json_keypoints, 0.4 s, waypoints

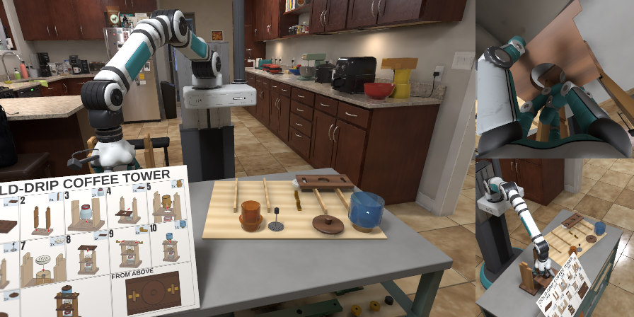R 691 -308 155, 0 -1 -100, -99 11 0, 94, tips 0 -80 147, -19 7 93, 24 34 147, -25 35 147, 10 3 128. Base. Camera 1380 -133 502, -91 19 -37, 21 98 -2
{"arm": {"points": [690.8, -306.9, 274.8, 747.6, -313.9, 155.0, 634.7, -301.9, 154.6], "thumb": [0.0, -79.6, 147.4], "index": [-19.5, 6.8, 93.1], "middle": [24.4, 34.1, 146.9], "ring": [-25.1, 34.7, 147.2], "little": [10.2, 3.3, 128.4]}, "base": [0.0, 0.0, 0.000]}

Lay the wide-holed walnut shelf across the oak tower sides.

{"arm": {"points": [685.0, -306.5, 274.9, 734.0, -312.2, 155.0, 636.3, -302.7, 154.8], "thumb": [0.0, -66.2, 149.9], "index": [-19.9, 6.5, 93.5], "middle": [22.7, 24.9, 144.6], "ring": [-23.2, 26.1, 145.1], "little": [10.1, 3.3, 128.6]}}
